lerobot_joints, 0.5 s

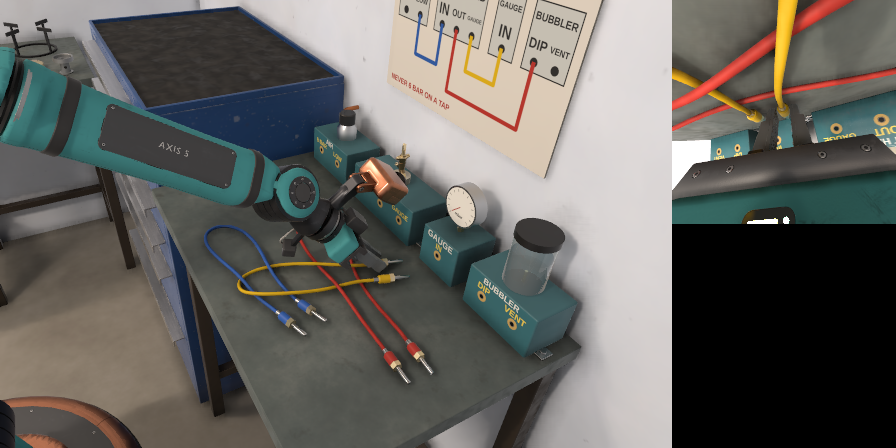R joints 11 0 123 -35 15 42, 730 -168 18, 65 -28 -70, 40 92 0, 18. Camera 232 -662 606, 51 62 -59, 79 -61 4
{"j1.pos": 11.3, "j2.pos": 0.0, "j3.pos": 122.5, "j4.pos": -34.5, "j5.pos": 15.4, "j6.pos": 42.4, "grip.pos": 16}

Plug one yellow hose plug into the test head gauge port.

{"j1.pos": 11.3, "j2.pos": -1.1, "j3.pos": 120.8, "j4.pos": -23.8, "j5.pos": 17.1, "j6.pos": 29.2, "grip.pos": 0}
